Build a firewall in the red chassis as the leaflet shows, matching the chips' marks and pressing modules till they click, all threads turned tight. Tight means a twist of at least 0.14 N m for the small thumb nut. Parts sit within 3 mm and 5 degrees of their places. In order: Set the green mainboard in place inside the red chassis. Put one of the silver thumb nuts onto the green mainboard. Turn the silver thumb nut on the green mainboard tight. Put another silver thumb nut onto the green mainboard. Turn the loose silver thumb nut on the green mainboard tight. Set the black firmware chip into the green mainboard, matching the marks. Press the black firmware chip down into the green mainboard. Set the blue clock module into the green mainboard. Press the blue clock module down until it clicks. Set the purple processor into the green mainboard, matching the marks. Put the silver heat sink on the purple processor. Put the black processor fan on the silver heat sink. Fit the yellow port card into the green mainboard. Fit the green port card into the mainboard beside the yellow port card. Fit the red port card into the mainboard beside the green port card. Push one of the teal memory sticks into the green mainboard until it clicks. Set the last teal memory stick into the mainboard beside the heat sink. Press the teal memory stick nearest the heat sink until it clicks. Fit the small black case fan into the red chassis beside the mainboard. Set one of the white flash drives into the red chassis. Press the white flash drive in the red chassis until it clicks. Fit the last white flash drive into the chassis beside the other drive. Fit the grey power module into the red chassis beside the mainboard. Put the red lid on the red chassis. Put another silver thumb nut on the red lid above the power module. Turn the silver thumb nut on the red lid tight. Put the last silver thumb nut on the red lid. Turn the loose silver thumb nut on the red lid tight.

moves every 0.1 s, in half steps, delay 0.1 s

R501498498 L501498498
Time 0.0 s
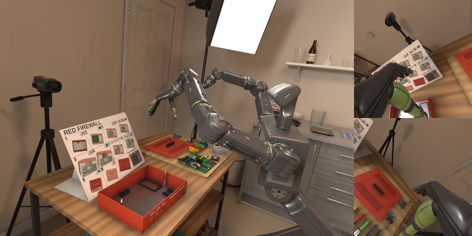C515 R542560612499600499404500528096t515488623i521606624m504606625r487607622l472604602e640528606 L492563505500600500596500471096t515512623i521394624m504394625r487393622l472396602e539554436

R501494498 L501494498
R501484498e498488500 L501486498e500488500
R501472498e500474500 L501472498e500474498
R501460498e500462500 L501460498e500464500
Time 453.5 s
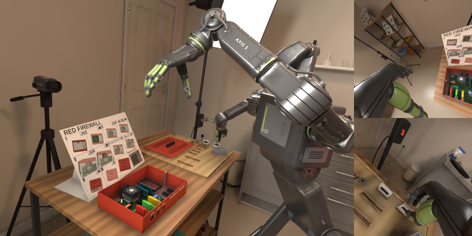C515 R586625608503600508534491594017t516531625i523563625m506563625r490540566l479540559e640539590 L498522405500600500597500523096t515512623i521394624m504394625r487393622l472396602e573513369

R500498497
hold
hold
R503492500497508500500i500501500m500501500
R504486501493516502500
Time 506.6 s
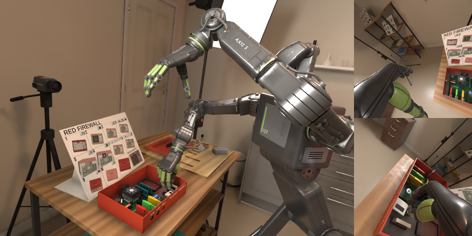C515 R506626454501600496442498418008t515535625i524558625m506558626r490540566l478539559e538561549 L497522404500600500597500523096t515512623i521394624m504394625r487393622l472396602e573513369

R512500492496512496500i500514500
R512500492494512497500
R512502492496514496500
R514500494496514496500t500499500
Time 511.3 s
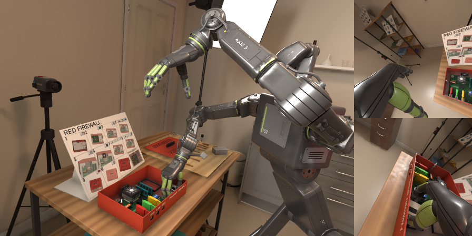C515 R511631451506599490431496428032t516521624i524568625m506569625r490540559l479540554e539567548 L497522404500600500597500523096t515512623i521394624m504394625r487393622l472396602e573513369

R503448500
R503448500t499510499r500501498l500501498
R503452500
R503464500
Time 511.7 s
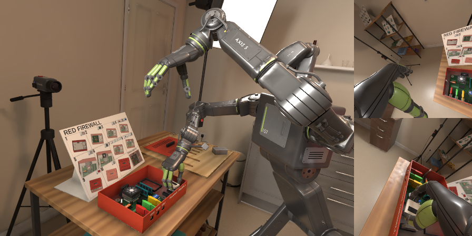C515 R511621451506599490431496428032t515521624i524568625m506569625r490541557l478541552e538561549 L497522404500600500597500523096t515512623i521394624m504394625r487393622l472396602e573513369

Rr499501499
hold
hold
hold
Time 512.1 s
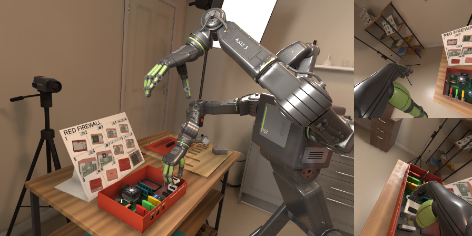C515 R511618451506599490431497428032t515521625i524568625m506569625r489542556l478542551e538560549 L497522404500600500597500523096t515512623i521394624m504394625r487393622l472396602e573513369

R503496500
R501498499
R501498499
hold
Rt501510498r500501500
hold
R503494503
R506476511501496501500
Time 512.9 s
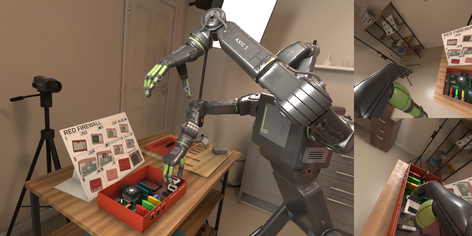C515 R511618451506599490431497428032t515522625i524568625m506569625r490543556l478542551e538560549 L497522404500600500597500523096t515512623i521394624m504394625r487393622l472396602e573513369

R510458525501488501500
R518458554500476500500
R526466584501464499500
R533478606501456499500
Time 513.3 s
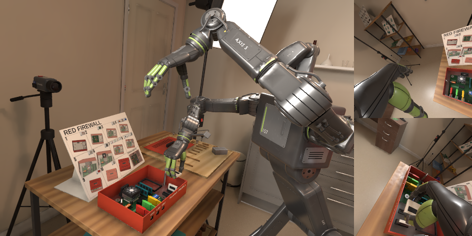C515 R513610460507599491441497419032t515522625i524568625m506569625r490543556l478542551e543553561 L497522404500600500597500523096t515512623i521394624m504394625r487393622l472396602e573513369

R535488616501454499500t501512498
R535496619501454499500t501513497i499494499m500494498
R538498619504456498500t501514497
R539498617504458498500
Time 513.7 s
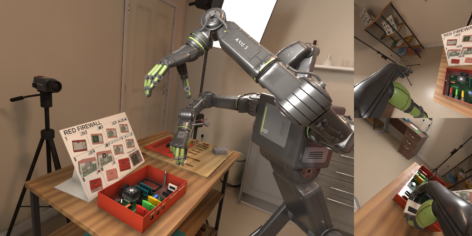C515 R520608485509599495471498404032t515522624i523568625m506569625r490543556l478542551e558549579 L497522405500600500597500523096t515512623i521394624m504394625r487393622l472396602e573513369

R539500617504460498500t501513497
R538502619503464500500
R538510619501468499500
R534528610503472497500
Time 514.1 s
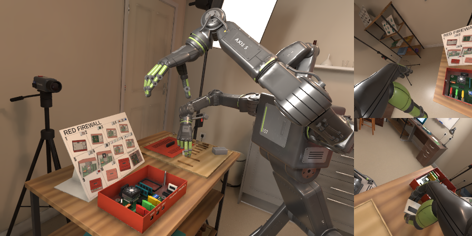C515 R528609511509600500498500400032t516522624i523568626m506569625r490543556l478542551e574546589 L497522405500600500597500523096t515512623i521394624m504394625r487393622l472396602e573513369

R531548599504476498500
R524566571503484500500
R516574542503490500500t501511498
R509566517t500509499i500495499m500495499
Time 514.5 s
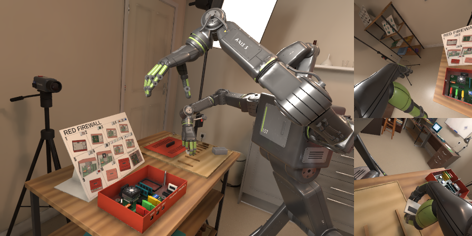C515 R534621529509600502513501401032t516522624i523568626m506569625r490543556l478542551e579547592 L497522405500600500597500523096t515512623i521394624m504394625r487393622l472396602e573513369

R503552503t500510498
R501528499t500511498i500494499
R503508500500500500500t500510498i500496499
hold
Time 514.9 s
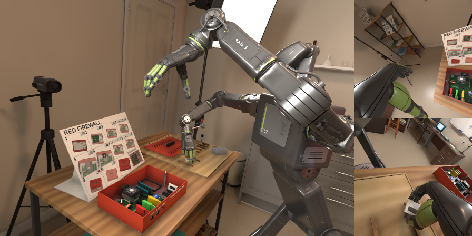C515 R534630531510599503515502401032t516522624i524568626m506569626r490543556l478542551e577549591 L497522404500600500597500523096t515512623i521394624m504394625r487393622l472396602e573513369

hold
hold
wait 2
R501494496
hold
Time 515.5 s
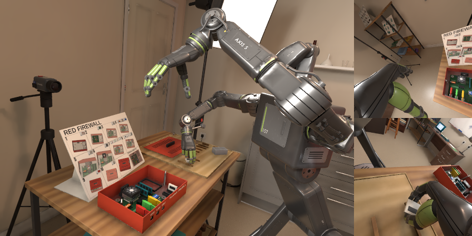C515 R534630531510599503515502401032t516522624i524568626m506569626r490543556l478542551e577549591 L497522404500600500597500523096t515512623i521394624m504394625r487393622l472396602e573513369

hold
hold
R501506501
R500512503499498501500
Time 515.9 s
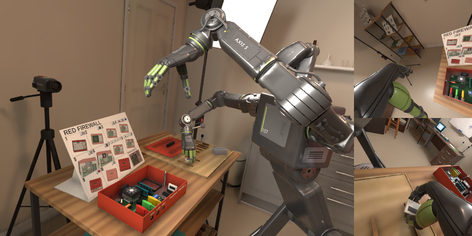C515 R534630530510600503515502401032t516522624i524568626m507569626r490543556l478542551e577549590 L497522404500600500597500523096t515512623i521394624m504394625r487393622l472396602e573513369

R501512501
R503508500
R503508500
R501506499
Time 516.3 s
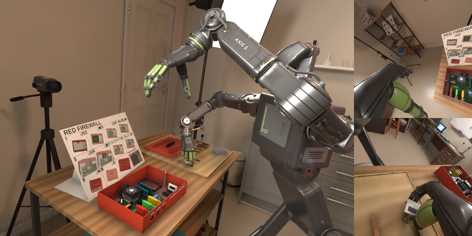C515 R534633531509600502515501401032t516522624i524568626m507569626r490543556l478542551e577550590 L497522405500600500597500523096t515512623i521394624m504394625r487393622l472396602e573513369

R503504497e490498496
R503504497
R503502500500500500500
R503500500
